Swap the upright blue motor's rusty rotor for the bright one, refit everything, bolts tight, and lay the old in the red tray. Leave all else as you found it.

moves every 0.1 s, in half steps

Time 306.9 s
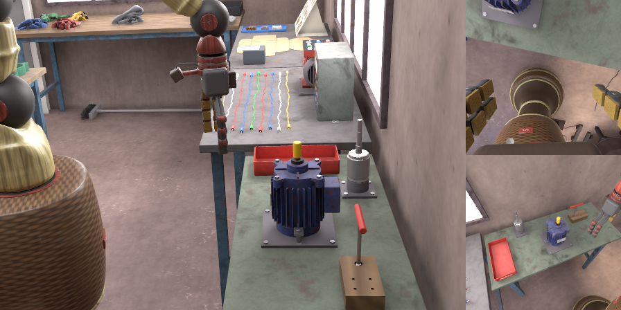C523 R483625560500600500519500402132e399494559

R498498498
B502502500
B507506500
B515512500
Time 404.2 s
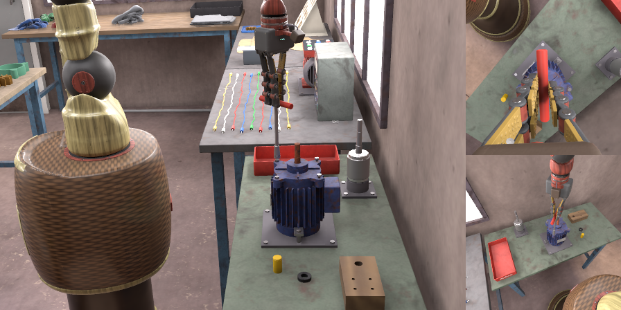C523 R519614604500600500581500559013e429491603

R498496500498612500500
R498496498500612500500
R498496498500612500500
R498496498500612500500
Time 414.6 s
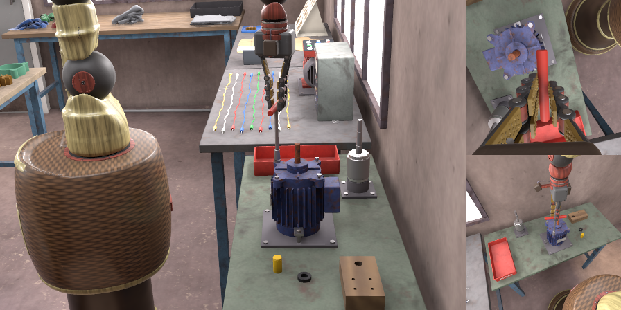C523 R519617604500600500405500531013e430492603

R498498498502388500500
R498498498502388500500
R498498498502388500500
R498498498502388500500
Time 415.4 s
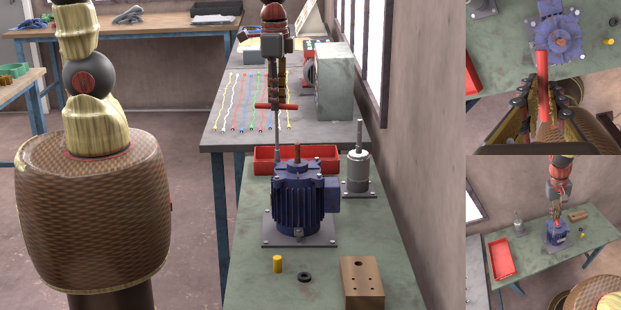C523 R519617604500600500485500401013e430492603

R498498498502388500500
R498498498500388500500
R498498500500386500500
R498498500500386500500
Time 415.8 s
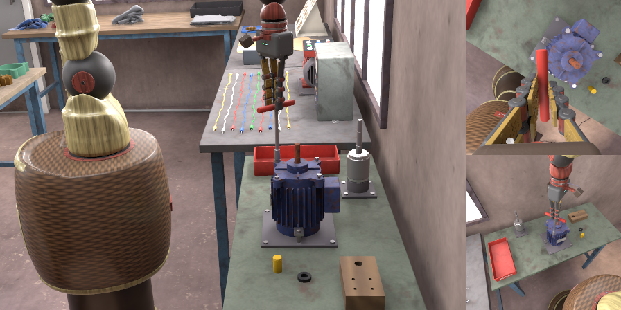C523 R519617604500600500563500422013e430492603

R498498498500388500500
R498498498502388500500
R498498498500388500500
R498498500500388500500
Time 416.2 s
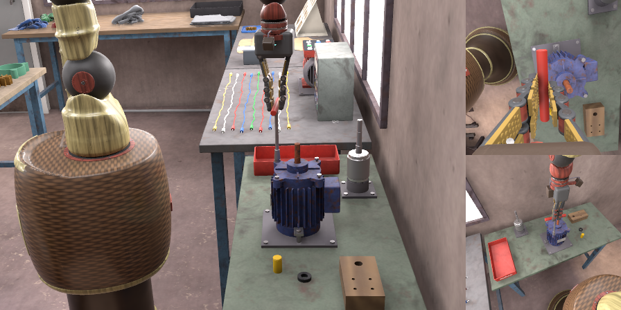C523 R519617604500600500600500493013e430492603

R498498500500388500500
R498498498500388500500
R498498498502388500500
R498498498502388500500
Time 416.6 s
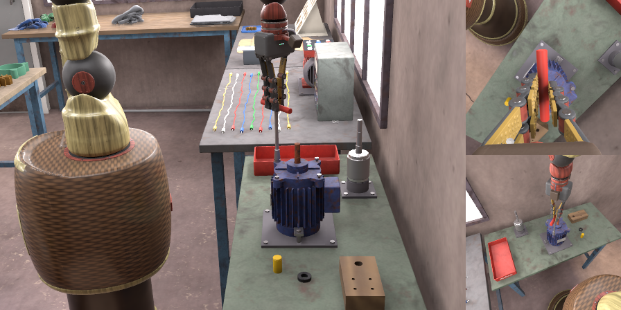C523 R519617604500600500574500568013e430492603

R498498500500386500500
R498496500500394500500
R498484500500434500500
R498474498502482500500
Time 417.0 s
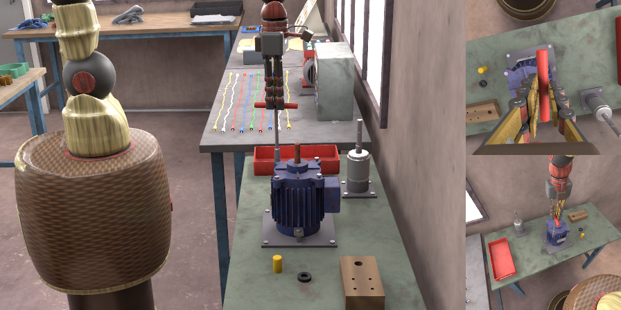C523 R519616604500600500522500597014e430492603

R498476498500542500500
R498488498500588500500
R498496500500608500500
R500496498500610500500
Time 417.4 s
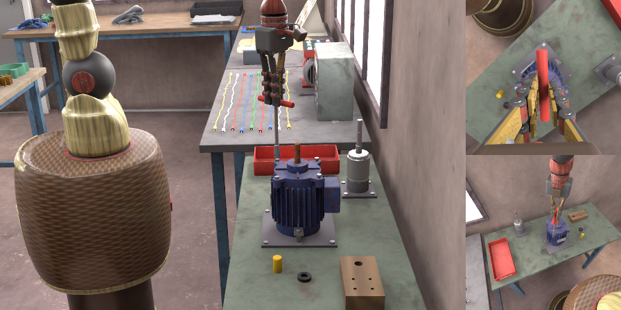C523 R519614604500600500575500566013e428492603

R498496498498612500500
R498496498498612500500
R498496498500612500500
R498496498500612500500
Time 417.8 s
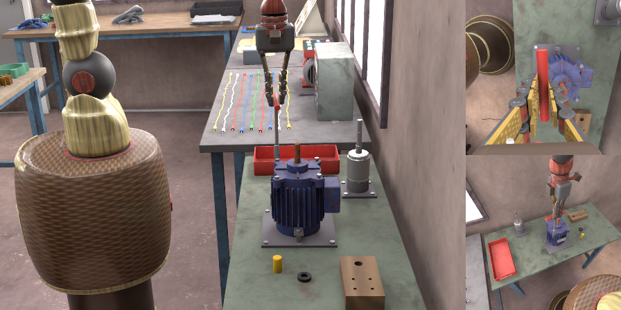C523 R519614604500600500600500491013e428492603

R498496498500612500500
R498496500500612500500
R498496500500612500500
R498498498500612500500
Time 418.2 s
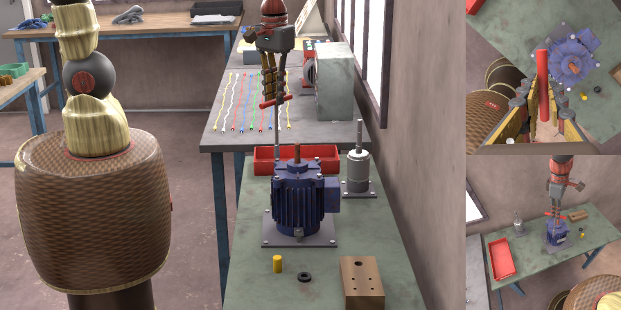C523 R519614604500600500561500421013e428492603

R498498498500612500500
R498496498500612500500
R498496498500612500500
R498496498500614500500
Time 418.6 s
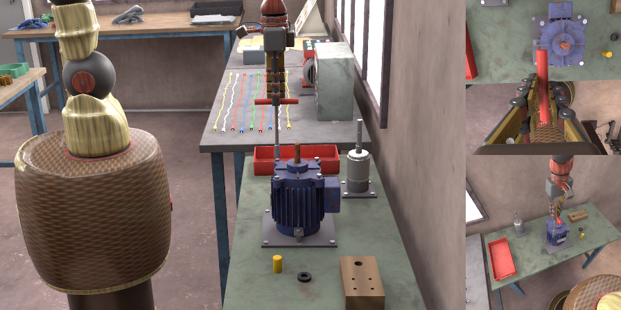C523 R519614604500600500484500401013e428492603

R498496498500614500500
R498496498500612500500
R498496500500612500500
R498496500500612500500
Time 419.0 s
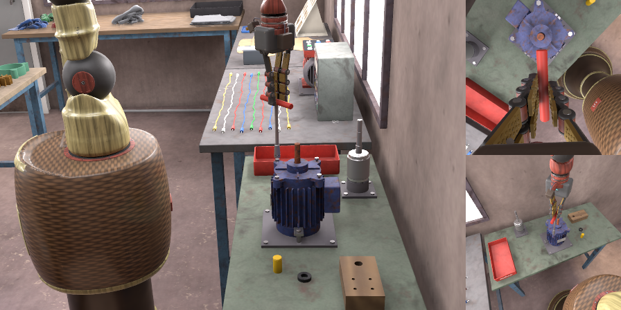C523 R519614604500600500417500445013e428492603

R498496498500612500500
R498496498500612500500
R498496498500612500500
R498496498500612500500
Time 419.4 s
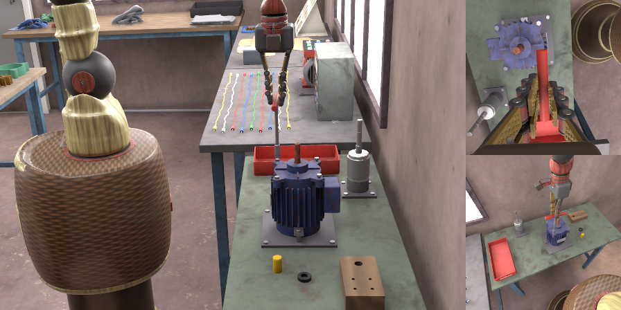C523 R519614604500600500403500523013e428492603

R498496498500612500500
R498496498500606500500
R498498500500568500500
hold
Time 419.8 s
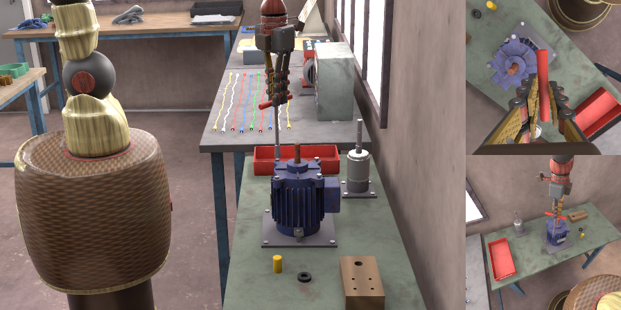C523 R519614604500600500433500574013e428492603

hold
R498496498500500500500
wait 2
R498500498
R495504497
R495512497
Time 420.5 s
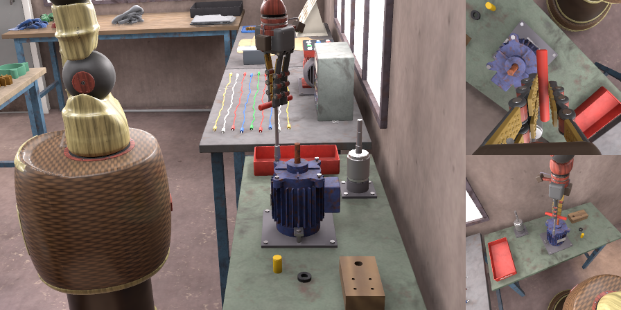C523 R519615604500600500433500575013e429492603

R498514498
R498510498
hold
hold
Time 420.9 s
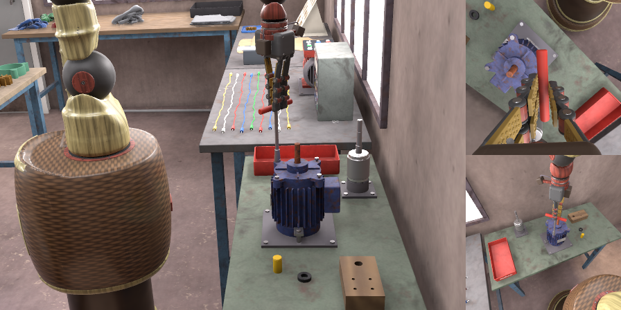C523 R519617604500600500433500575013e430492603

R498500500500456500500
R498498500500410500500
R500498500500388500500
R500498498500388500500
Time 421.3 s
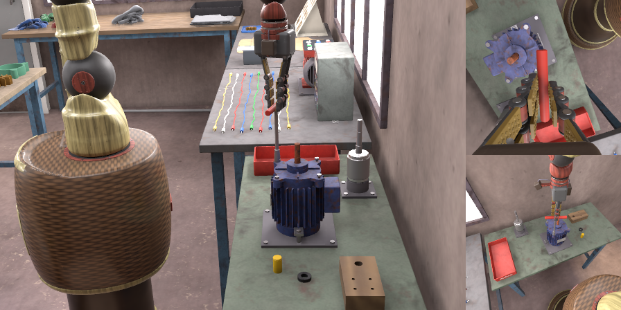C523 R519617604500600500405500532013e430492603

R498498498502388500500
R498498498502388500500
R498498500502388500500
R498498500500388500500
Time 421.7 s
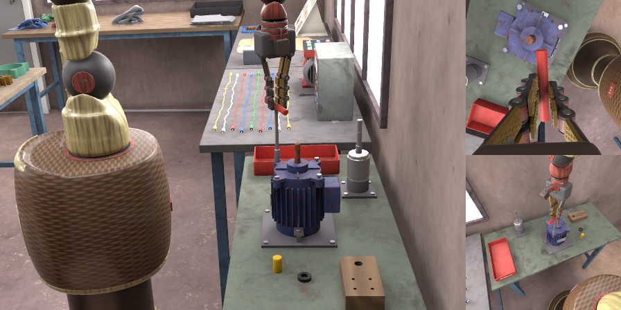C523 R519617604500600500408500462013e430492603

R498498500502386500500
R498498498502386500500
R498498498502388500500
R498498498502388500500
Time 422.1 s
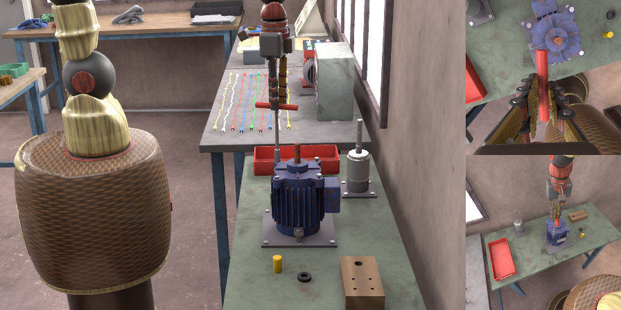C523 R519617604500600500475500403013e430492603

R498498500500388500500
R498498500500388500500
R498498500500388500500
R498498498500388500500
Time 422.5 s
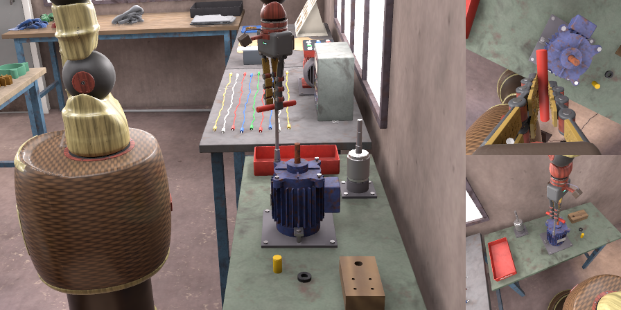C523 R519617604500600500554500416013e430492603

R498498498500388500500
R498498498500388500500
R498498498500388500500
R498498498500386500500
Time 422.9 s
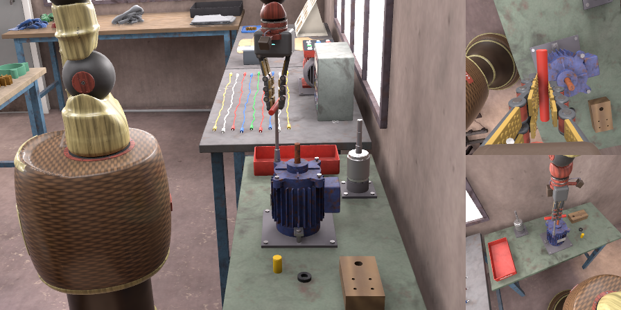C523 R519617604500600500598500482013e430492603

R498498498500386500500
R498498498500388500500
R498498498500388500500
R498498498500388500500
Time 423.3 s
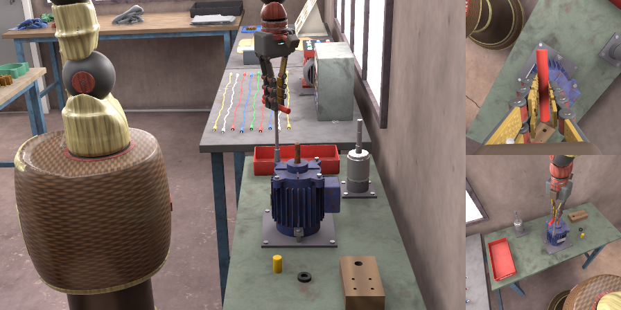C523 R519617604500600500580500560013e430492603

R498498498500388500500
R498496498500396500500
R498484498500432498500
R498474498500482498500
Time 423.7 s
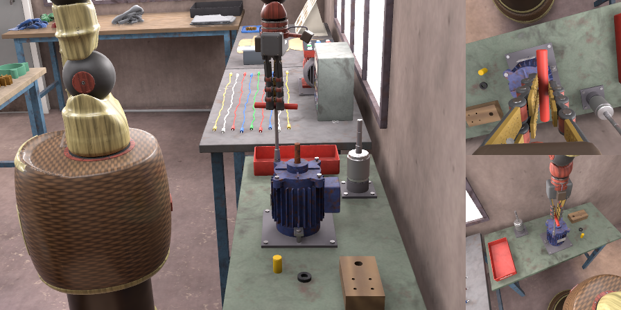C523 R519617604500600500526500596013e429492603

R498476498500542500500
R498486500500586500500
R500496500500608500500
R500498498500612500500
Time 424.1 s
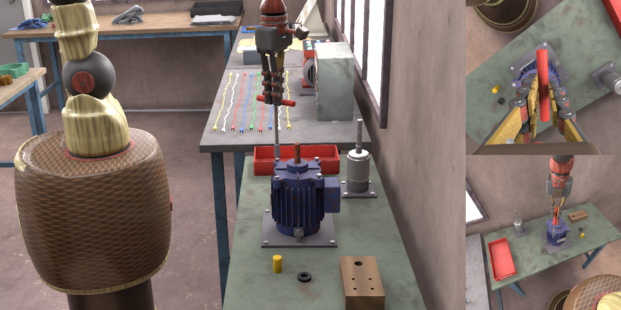C523 R519613604500600500567500574013e428492603

R498498498500612500500
R498496498500612500500
R498494498500612500500
R498496498500612502500
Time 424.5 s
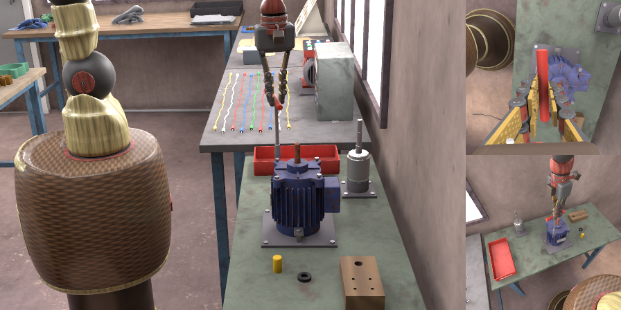C523 R519613604501600500600499501013e428491603

R498496498500612502500
R498498500500612500500
R498496500498612500500
R496496499500612500500
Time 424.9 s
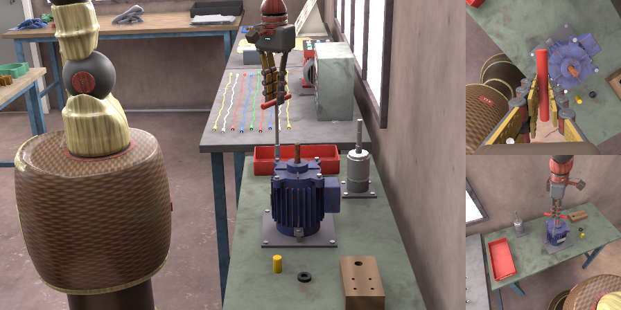C523 R519614604500600500569500428013e428492603

R498496498500612500500
R498496498500612500500
R498496498500612500500
R498496498500614500500
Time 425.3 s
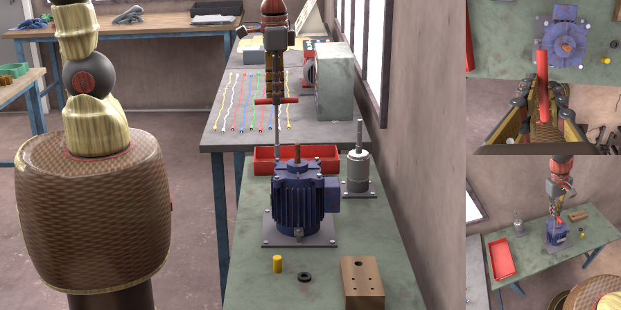C523 R519613604500600500505500400013e428492603

R498496498500614500500
R498496498500612500500
R498496500500612500500
R498498500500612500500
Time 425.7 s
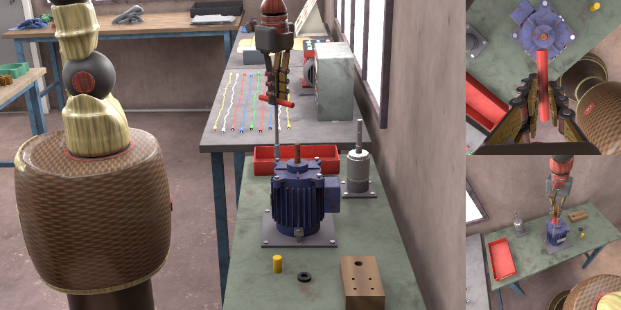C523 R519613604500600500430500429013e428492603

R498498498500612500500
R498496498500612500500
R498496498500612500500
R498496498500612500500
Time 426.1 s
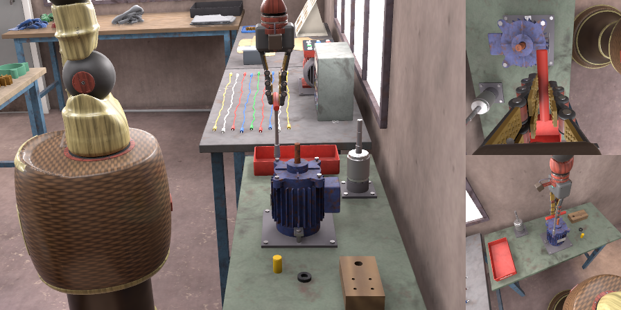C523 R519613604500600500401500513013e428492603

R498496498500612500500
R498496498498606500500
R498496500498568500500
hold
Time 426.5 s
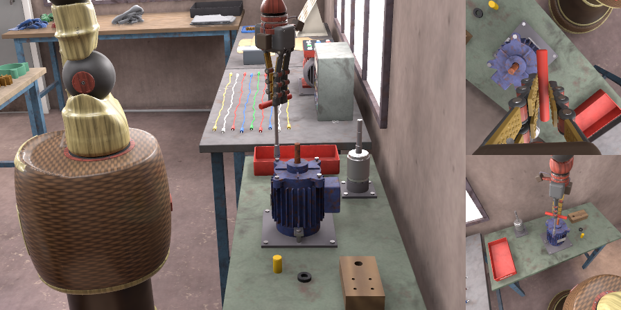C523 R519613604500600500432500574013e428492603

hold
hold
R498500498
R498506498
R498512498500502500500
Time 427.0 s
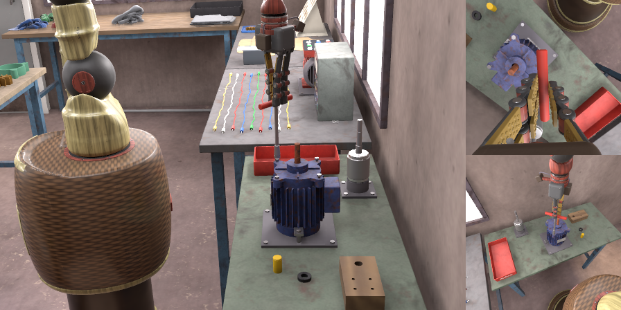C523 R519614604500600500433500574013e429492603

R498516498
R498510498
hold
hold
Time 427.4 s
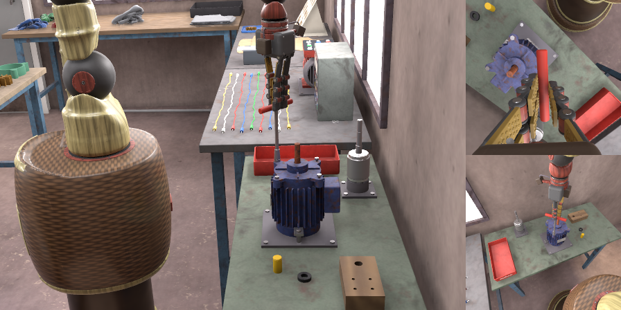C523 R519617604500600500434500575013e430492603

R498498498502454500500
R498498498502408500500
R498498498500390500500
R498498498500388500500
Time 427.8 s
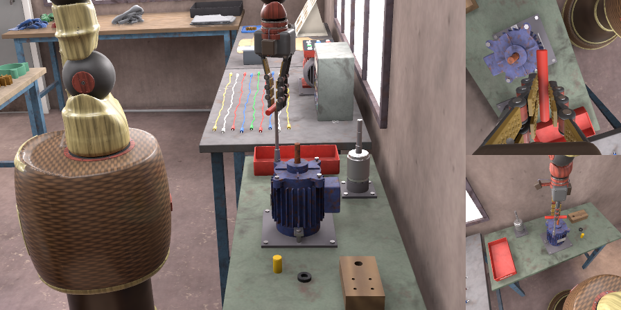C523 R519617604500600500405500532013e430492603

R498498498500388500500
R498498498502388500500
R498498498502388500500
R498498498500388500500
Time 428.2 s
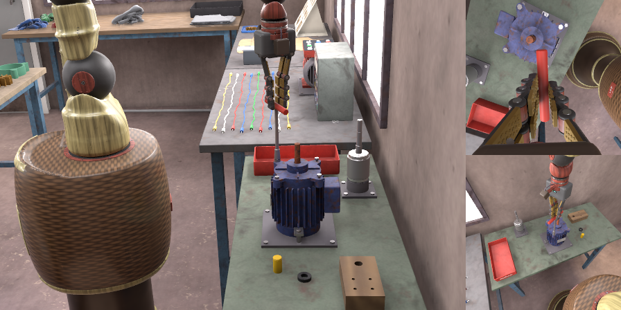C523 R519617604500600500412500452013e430492603

R498498500500388500500
R498498498500388500500
R498498498500388500500
R498498498502388500500
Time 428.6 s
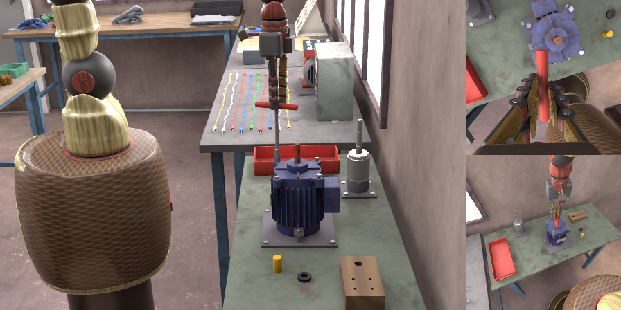C523 R519617604500600500465500406013e430492603

R498498498500388500500
R498498498500388500500
R498498498500386500500
R498498498500386500500
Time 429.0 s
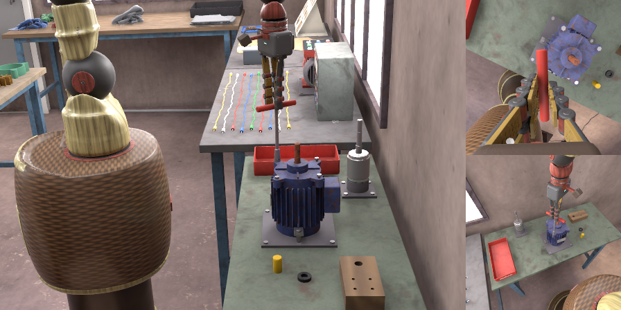C523 R519617604500600500554500416013e430492603

R498498498500388500500
R498498498500388500500
R498498498500388500500
R498498500500388500500
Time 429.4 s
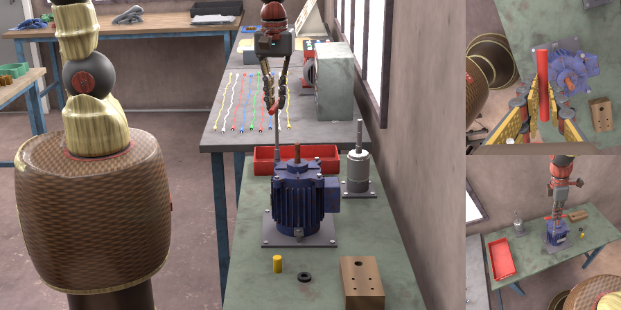C523 R519617604500600500598500482013e430492603

R498498500500388500500
R498498498500388500500
R498498498500388500500
R498498498500388500500
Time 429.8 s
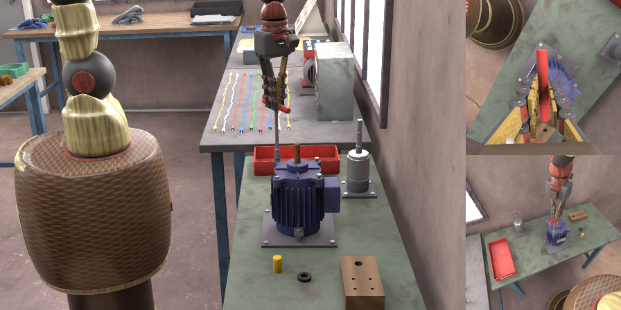C523 R519617604500600500580500559013e430492603

R498498498500388500500
R498498498500396500500
R498498498500432500500
hold
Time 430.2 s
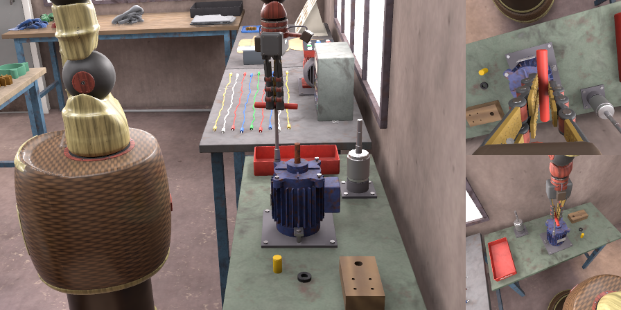C523 R519617604500600500527500596013e430492603

hold
hold
R498484498500500500500
R497470494500502500500
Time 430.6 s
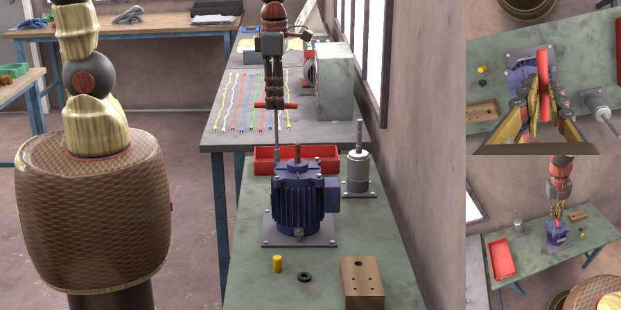C523 R519616604500600500522500597013e429492603

R496474474500516500500
R495490450500530500500
R495500436500538500500
R495500434500540500500
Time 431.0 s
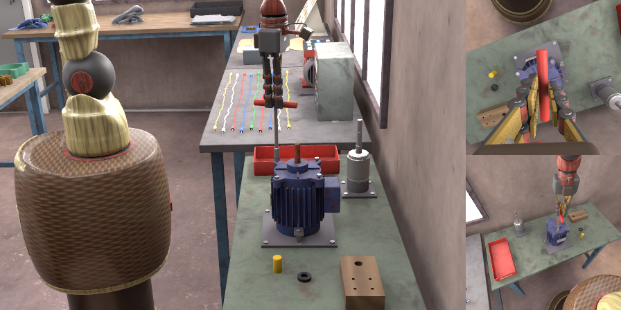C523 R518613595500600500540500592013e428492601

R493498436498540500500
R493498438498540500500
R494498442498536500500
R495500448498540500500
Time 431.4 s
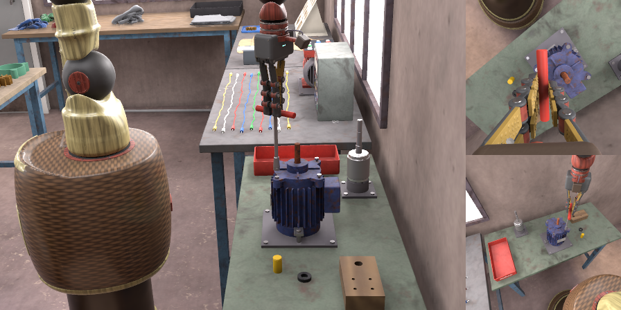C523 R517614582500600501564500577013e428492598

R495498468498566500500
R496498488498594500500
R498496500498608500500
R496496503500612500500
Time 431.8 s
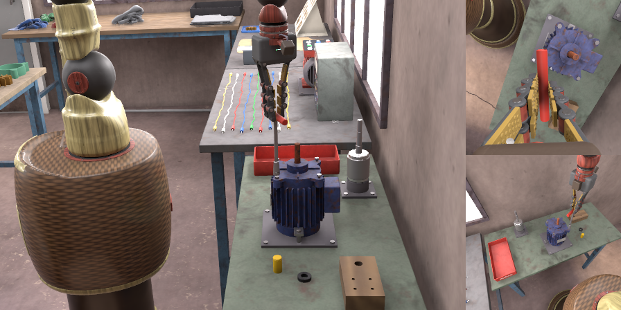C523 R517614578500600500597500526013e429492597

R498496502500612500500
R498496500500612500500
R498496500500612500500
R498496500500612500500
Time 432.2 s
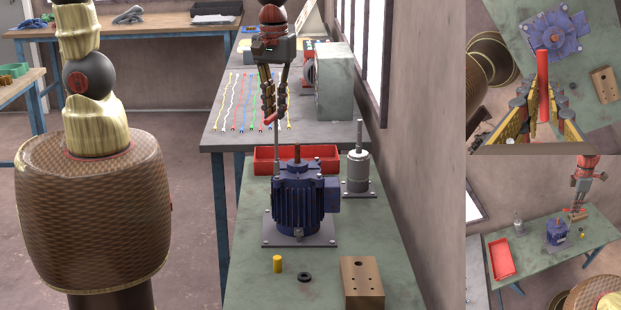C523 R517614578500600500590500456013e429492597

R496496501500612500500
R498496500500612500500
R498496500500612500500
R498496500500612500500
